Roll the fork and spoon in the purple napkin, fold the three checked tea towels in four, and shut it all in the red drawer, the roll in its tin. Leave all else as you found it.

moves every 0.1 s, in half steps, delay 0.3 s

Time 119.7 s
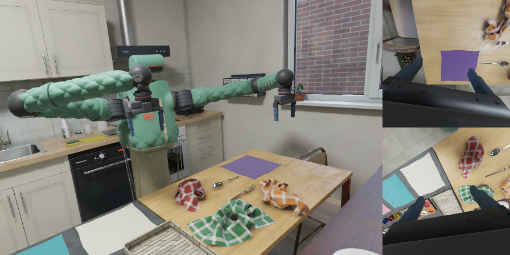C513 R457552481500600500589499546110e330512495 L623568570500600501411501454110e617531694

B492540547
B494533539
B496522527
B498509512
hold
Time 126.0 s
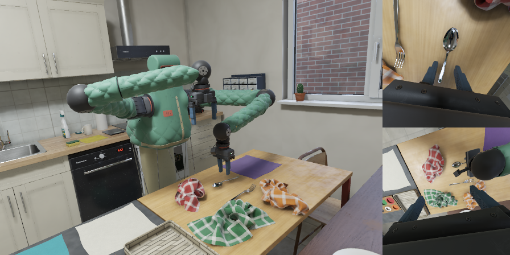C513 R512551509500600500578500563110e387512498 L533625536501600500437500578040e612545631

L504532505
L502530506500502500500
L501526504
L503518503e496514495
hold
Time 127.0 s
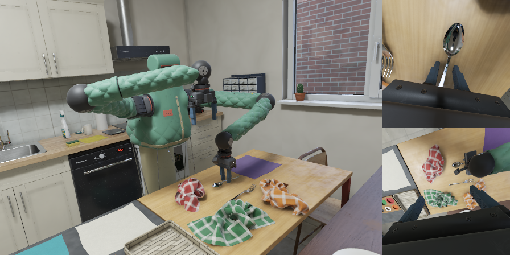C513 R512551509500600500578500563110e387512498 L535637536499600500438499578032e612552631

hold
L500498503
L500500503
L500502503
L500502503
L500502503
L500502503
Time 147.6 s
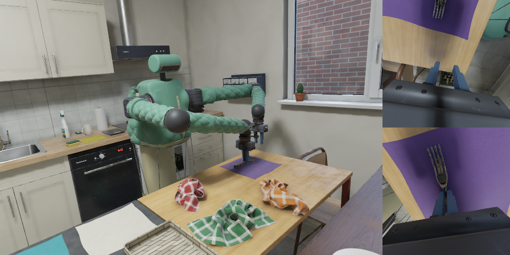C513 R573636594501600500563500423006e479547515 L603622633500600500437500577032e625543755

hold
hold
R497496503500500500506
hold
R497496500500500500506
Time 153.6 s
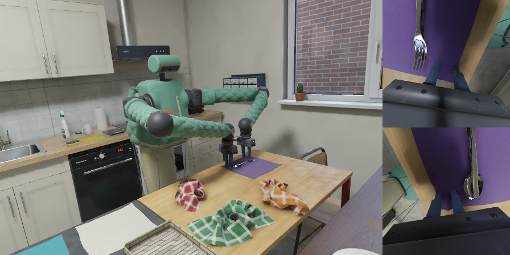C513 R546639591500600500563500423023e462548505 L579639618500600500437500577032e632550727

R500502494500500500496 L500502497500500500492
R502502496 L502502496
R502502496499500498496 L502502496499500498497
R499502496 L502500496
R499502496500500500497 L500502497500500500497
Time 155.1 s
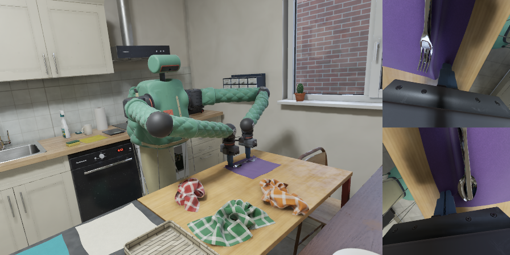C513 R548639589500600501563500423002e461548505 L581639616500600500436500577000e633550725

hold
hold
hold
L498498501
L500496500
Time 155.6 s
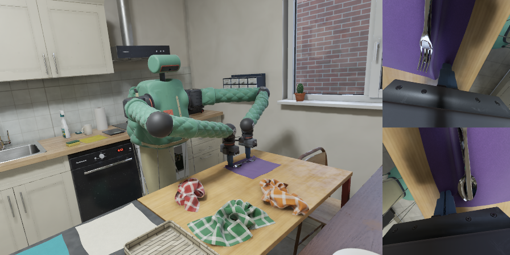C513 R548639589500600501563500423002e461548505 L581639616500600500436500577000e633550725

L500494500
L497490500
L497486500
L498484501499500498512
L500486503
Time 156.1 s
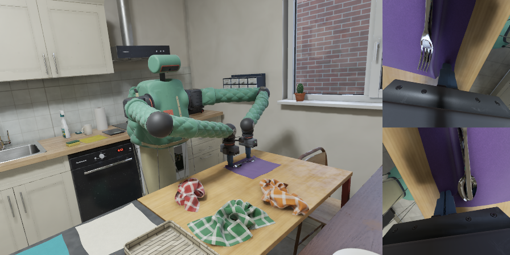C513 R548639589500600501563500423002e461548505 L581639616500600500436500577000e633549725

L502488506500500500521
L505488506
L505488506500500500512
L505490506
L505490506500500500507
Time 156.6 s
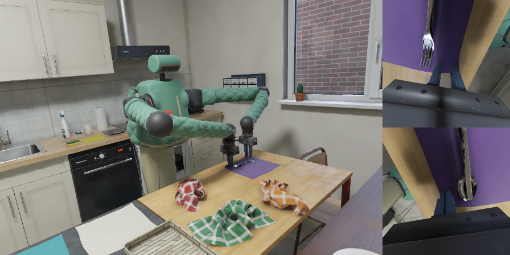C513 R548639589500600501563500423002e461548505 L582636616501600500436501577022e632548727

L504490505
L503490503500500500505
L501492502
L500494503
L498496501
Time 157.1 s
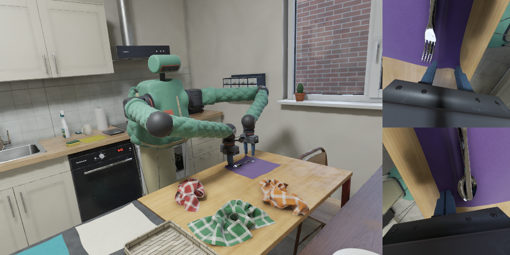C513 R548639589500600501563500423002e461548505 L584634618500600500436500577043e632548730

hold
hold
R497502500 L497494500
R499500498501500502500 L497490500
R499496498 L499488498
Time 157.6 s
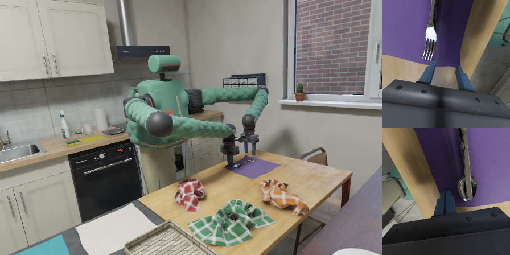C513 R548639589500600501563500423002e461548505 L585633618500600500436500577048e632547731

R499492498503500503500 L497486497
R499488498503500503500 L497482497
R499486498503500503500 L497478497
R499486498504502505500 L497478497
R500486497505502503500 L497478497
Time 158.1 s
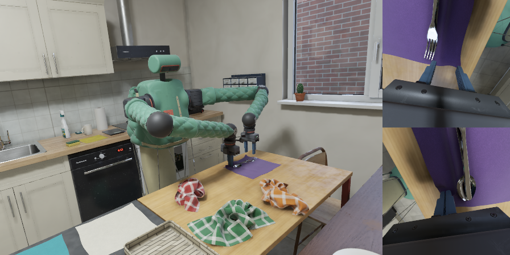C513 R549639588499600502563502423002e461548505 L585631617500600500436500577048e632547731

R500486497507500505500 L497480497
R500486494507498505500 L496482495
R502486496508500506500 L498484494
R503486495508500506500 L499484496
R503486495505500506500 L497482497e504492489
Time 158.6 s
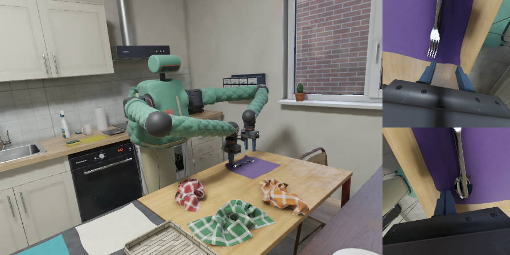C513 R549635588494600507563509423002e460547505 L585626616500600500436500577048e632545731

R500486494505500506500 L496482495e504492489
R500488497507500505500 L496484495e502496487
R500490497505500503500e500510500 L497488497e502498490
R500490497504500502500e505508503 L497490497
R499492498503500503500 L499492498
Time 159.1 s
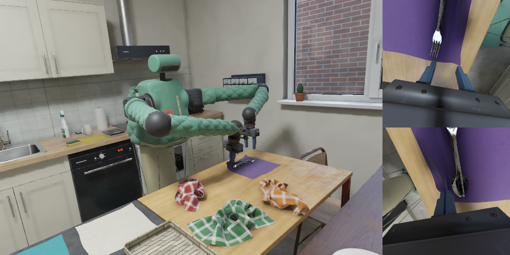C513 R551632586489599513562517423002e459547504 L585622615500600500436500577048e632543730

hold
hold
hold
R497498500
L494498500500500500497
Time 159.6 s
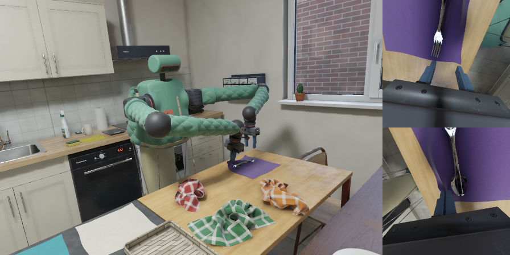C513 R551631586487598516561521424002e459547504 L585621615500600500436500577048e632543729

L493504501
L491512502500500500497
L490520504
L490526504500500500496
L486534505e502510485
L484540506499500498496
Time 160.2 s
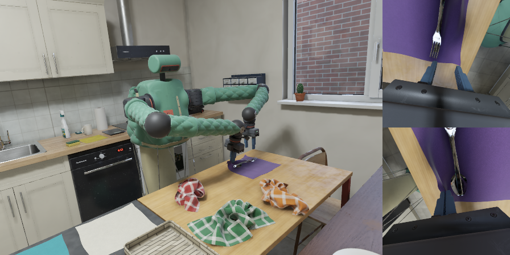C513 R551631586487598516561521424002e459547504 L584622615500600500436500577044e632544729

L483542507
L483542507
L487528503
L494514500
L497508500
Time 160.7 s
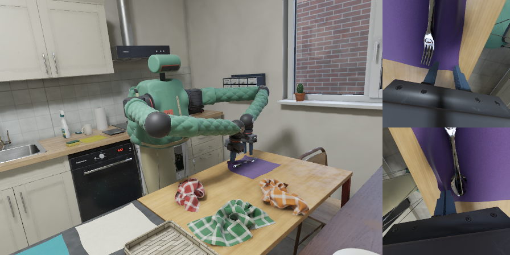C513 R551631586487598516561521424002e459547504 L581634616500600499436501577036e632547727

L497506500
L496504501
L497502500
L497502500
hold
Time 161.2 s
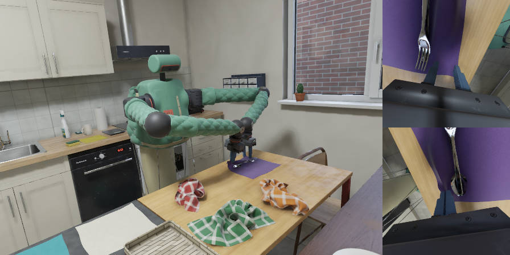C513 R551631586487598516561521424002e459547504 L580638616500600499436501577036e632550726

hold
L497498500
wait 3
L496500501
L496502501
L497504500
hold
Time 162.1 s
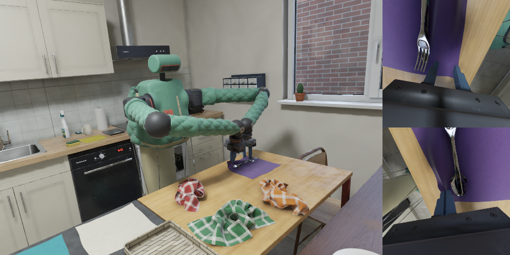C513 R551631586487598516561521424002e459547504 L580639616500600499436501577036e632550726

hold
L498504501500500500500
hold
hold
hold
hold
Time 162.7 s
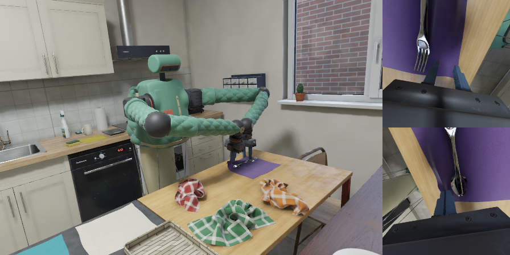C513 R551631586487598516561521424002e459547504 L580639616500600500436500577036e633550726

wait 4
L497504500500500500496
hold
hold
L498502501
L498502501499500498497
L499504498
hold
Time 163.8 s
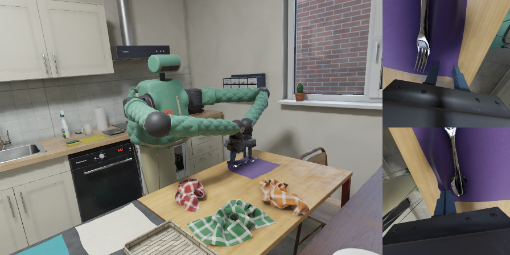C513 R551631586487598516561521424002e459547504 L580639616500600500436500577032e633550726

hold
L499502498500500500496
hold
L499504498
hold
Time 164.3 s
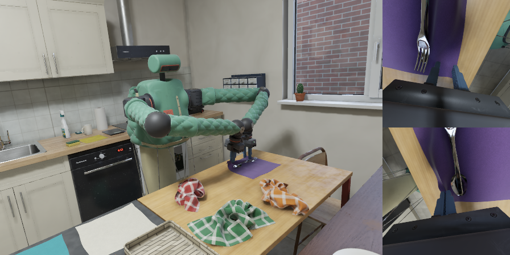C513 R551631586487598516561521424002e459547504 L580639616500600500436500577030e633550726

L498504501499500498497
L499504498
L499504498500500500497
hold
L500502500499500498497
hold
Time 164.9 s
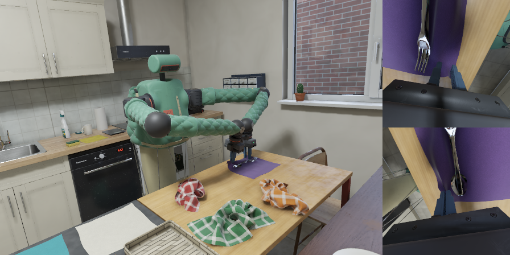C513 R551631586487598516561521424002e459547504 L580639616500600500436500577023e633550725

L500504500500500500497
L499504498
hold
hold
L500504500499500498497
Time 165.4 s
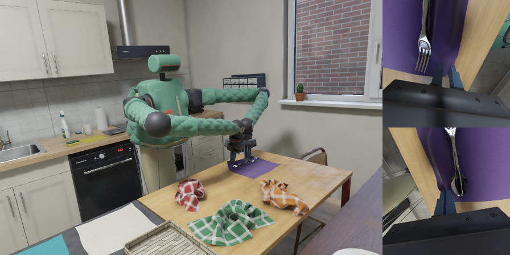C513 R551631586487598516561521424002e459547504 L580639616500600500436500577016e633550725

hold
L499504498
hold
L500502500500500500497
L500504500
L499504498502500499497
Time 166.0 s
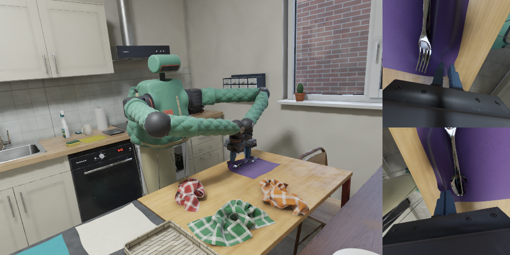C513 R551631586487598516561521424002e459547504 L580639616500600500436500577013e633550725

hold
hold
hold
L500502500499500498495
L502504499
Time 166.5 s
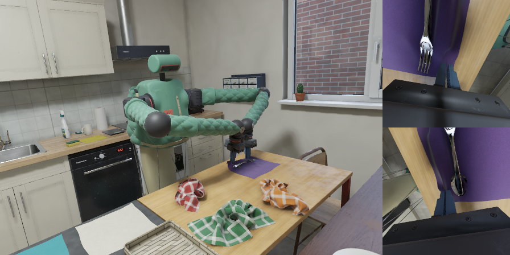C513 R551631586487598516561521424002e459547504 L580639615500600500436500577006e633550725

hold
L500504500500500500500
hold
hold
hold
hold
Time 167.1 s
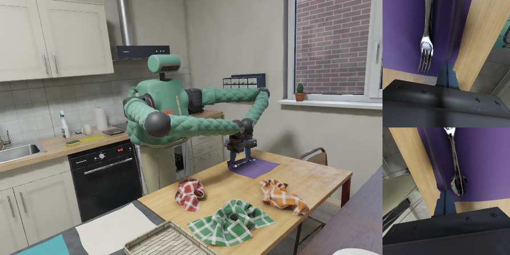C513 R551631586487598516561521424002e459547504 L581639615500600500437500577002e633550725

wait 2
L500500500501500502500
R499496498 L502498499504500502500
R499496498503500500500 L500494497505500503500
R499494498504500502500 L500490497508500506500
R497494497503500503500 L500484497509500508500
R497494497503500503500 L502482496511500509500
R499494498504498502500 L503482497512500508500
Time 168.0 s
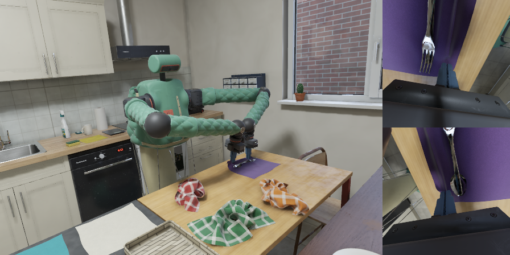C513 R551631585486598517561522424002e459548504 L581639615498600503437496577002e633550724

R500494497505498503500 L505480496512500508500
R503494495507500505500 L506482492514500509500
R505494493508500506500 L506484492512500511500
R505496490508500506500 L508486491512500511500
R505496490508500506500 L508486491512500511500
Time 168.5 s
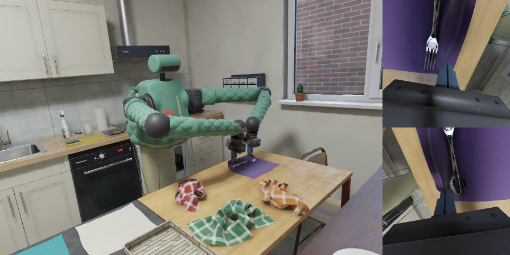C513 R552630584484597520561526425002e459548504 L582635614490599512437484576002e633549720

R505494490508500506500 L506486492512500508500
R505494490509500508500 L506486492512500508500
R506498489509500508500 L508490491514500509500
R508500488509500508500 L509496486513500512500
R508500488511500509500 L509498486513500512500e501504456
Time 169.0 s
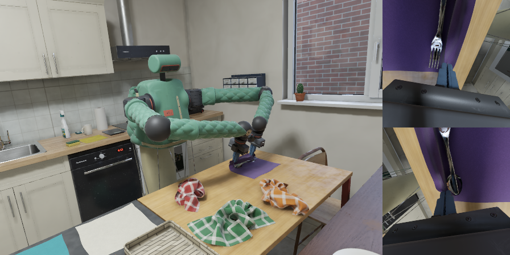C513 R554629582478593528559536428002e459551504 L585631611480595524440469573002e634548715

R508500488511500509500 L509498489514500509500
R508500488511500509500 L509496489514500509500
R508500488511500509500 L508496488512500511500
R506504489511500509500 L508498488512500511500
R505506490509500508500 L505502490511500509500
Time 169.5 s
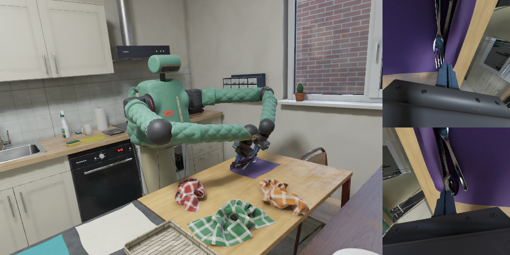C513 R557630578471588537556547432002e460556505 L588631607471589536444454568002e634548707

R505506490509500508500 L505504490512500508500
R505506490511500509500 L506504492511500506500
R505504490509498508500 L505502493508500506500
R503504492507498505500 L503502495507500505500
R502502496504500505500 L502500496507500505500
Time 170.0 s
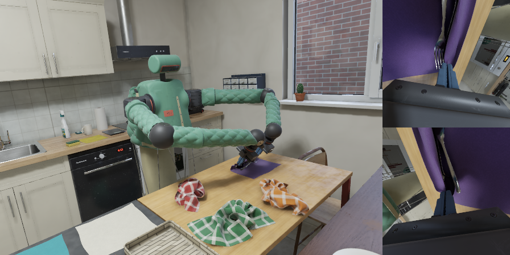C513 R559631575464581545551558437002e462560507 L591632604463581545448442563002e634550700

R500500497504500505500 L500500497
L499500498501500502500
hold
hold
hold
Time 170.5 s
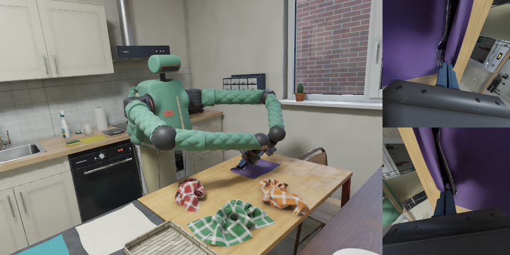C513 R561633574459577550549564441002e465564508 L592633603460577549451436559002e634552696

hold
R499498498
R500498497 L499496498
R500498497
R500500494 L499498498500502500500
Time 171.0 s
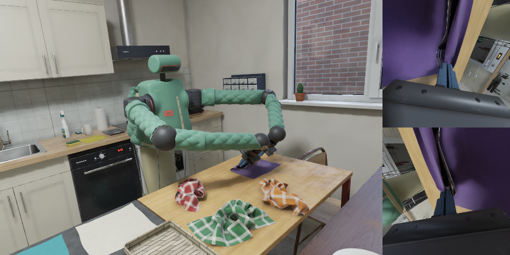C513 R561633574459577550549564441002e465564508 L592633603459577549451436559002e634552695

R502500493 L499498498
R502500493 L500498497
R503502495500502500500 L500496497
R503502492e512504508 L500498497
R503500492 L502498499
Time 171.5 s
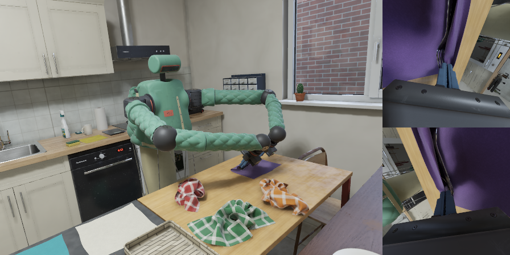C513 R562633572459577550549564441002e465564509 L592633602460577550452436560002e634552695

R502498496 L500498500
R500500497 L500498500
hold
R497498497
L497496500
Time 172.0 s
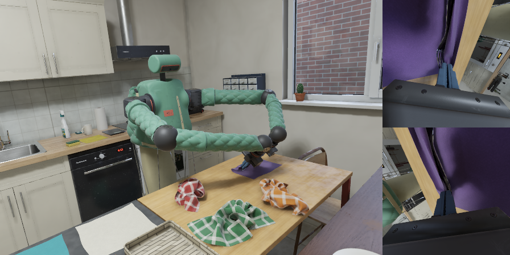C513 R563634571460577550548564440002e466564509 L593633602460577550452436560002e634552694

hold
hold
L498498501503500500500
R498498501500500500510 L498498501503500500510
R497498500500500500506 L499498498500500500506
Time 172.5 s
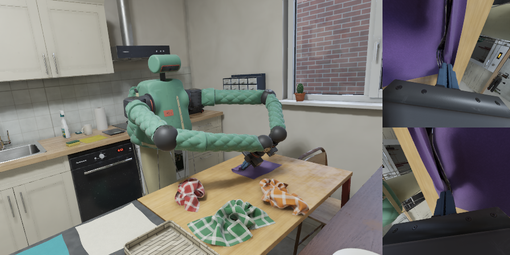C513 R563634570460577550548564440002e466564509 L593633601460577550452436560002e634552694

R499496498500500500509 L499496498500500500509
L499496498
R500496500500498500510 L499496498500500500507
L499498498
R499496498 L500498497
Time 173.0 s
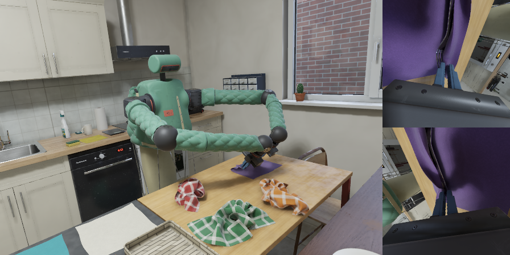C513 R564634570460577550548564440009e466564509 L593633601459576550452435559005e634552693

R500498494 L503498495
R505498490500500500503 L506500489500500500503e498502473
R505500490 L508502488
R505500490 L507500486
R506500492 L507500486
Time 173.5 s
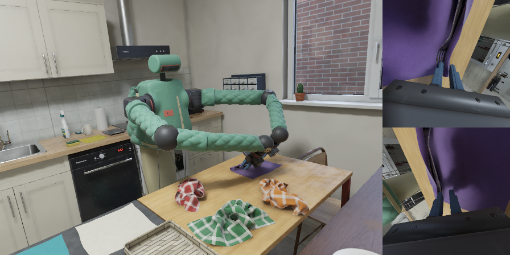C513 R564634569459576550548564441019e467564509 L595633600459576550452435559018e633552693

R506498492 L508500488
R506494489 L511496488
R506490489 L511492485
R508488488 L510492484
R508488488497500497505 L508490485499500498505
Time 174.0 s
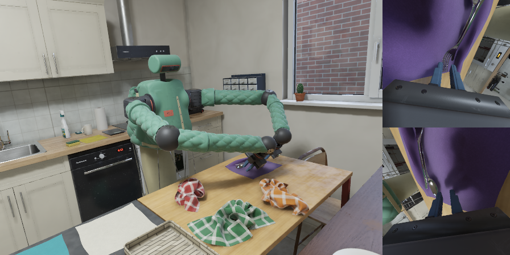C513 R567635566459576550548565441019e468564510 L597634596459576550452435559018e633552689

R506480492489500491500 L508482488492500491500
R502472496481500485509 L505472490483502483504
R500466497479500482500 L505466493477502480500e503476519
R502466496477500480504 L505466493476500481504e503476521
R502468493477500480500 L503468492477500483500
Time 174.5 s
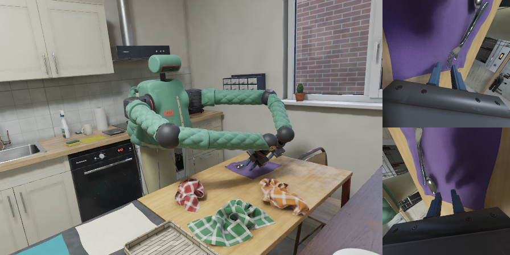C513 R569632563462580546551559438028e469562510 L601632592462579547450439561028e633551687

R502468493479500482504 L505468490477500480504
R503470495479500482500 L506470489477500480500
R503470495480500483500 L505470490480500483500
R500478497488500489500 L502478496488500489500
hold
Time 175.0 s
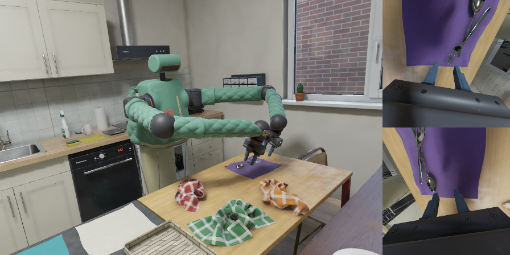C513 R570623562477593528559536428036e465550507 L602624590478593528441464573036e634544696

R497498500499500498500
hold
hold
R496498514497506500500 L511496504496500498500
R494498527493512498495e514498507 L529496506493500495497
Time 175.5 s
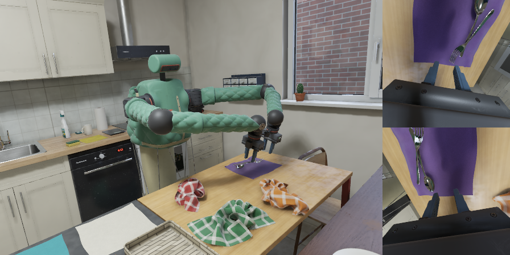C513 R571620561484597520561526425036e463544506 L603621589484596521439473575036e634542700

R493500538490514495500e514494507 L545496509491498492500
R493500543489518494490e519492510 L555496508488498489500
R494502553486522493500 L569496509484500488497e499500530
R493506565483528493500 L581498511482500486500e499502538
R495510561485526492500 L566498511488500489500e500506527
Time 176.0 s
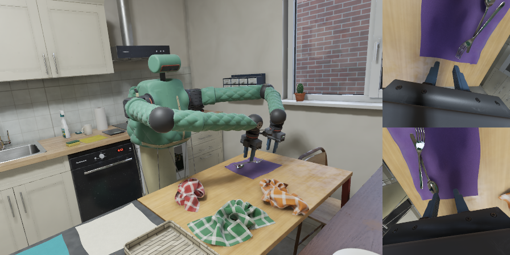C513 R570621566487598517556521420035e464542506 L609621590486598517438478576033e634542704

R494520553489524494496 L546500510491500492500e499508514
R496524546493522495500 L532500504492500494500e500504506
R496526546493522495500 L531502505495500494500
R496518538493520495500 L527498503496500495500
R495516534495516497500 L522498504496500495500
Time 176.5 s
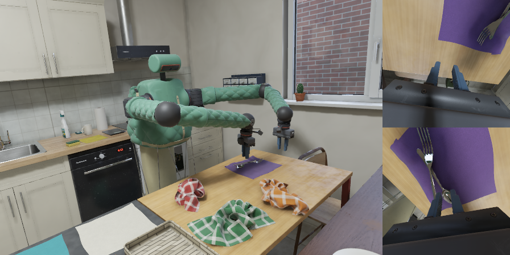C513 R570624581495600506537507408022e470538510 L627621592495600504437494577030e634542714

R497512527496510495500 L514498504
R497506518497508497500 L511498504497500497500
R498502510
hold
hold
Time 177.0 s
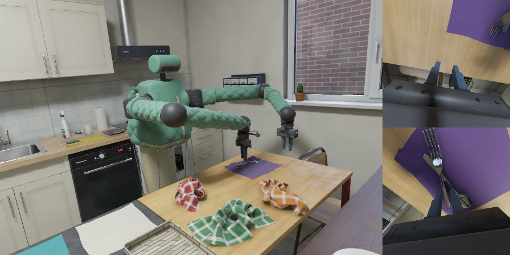C513 R570630591500600501522501402022e476540513 L635622593499600500437499578030e634542718

hold
R494500500499500498497
R492504499
R490508501
R487510501
R484514500
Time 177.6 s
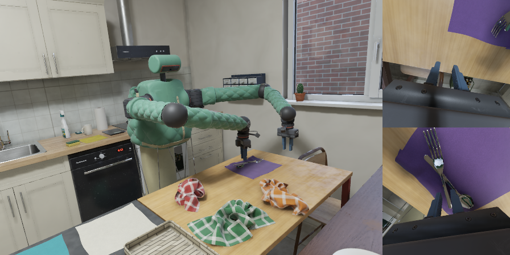C513 R569631592500600500520500402018e477540514 L635622593500600500437500577030e634543718

R483518499
R489516499500498500500
R494512500
R498506501
R498504501
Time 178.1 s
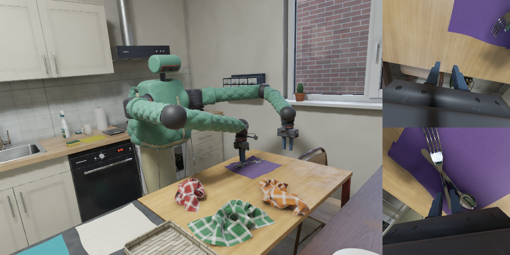C513 R567635592500600500520500402019e475542513 L635622593500600500437500577030e634543718

R497502500
R497502500
hold
hold
hold
